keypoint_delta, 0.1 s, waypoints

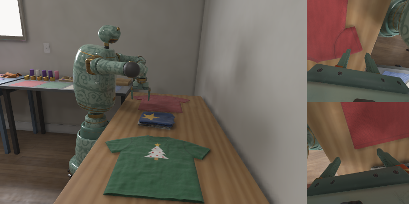R -76 410 1371, -2 100 0, 100 2 -8, 110. L -129 400 1683, -9 100 0, -99 -9 7, 44. Base. Camera 501, 1 30 95, 100 -5 0

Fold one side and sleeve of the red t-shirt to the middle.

R500505500510501499492500501 L504504500501501501502500501 B500500500
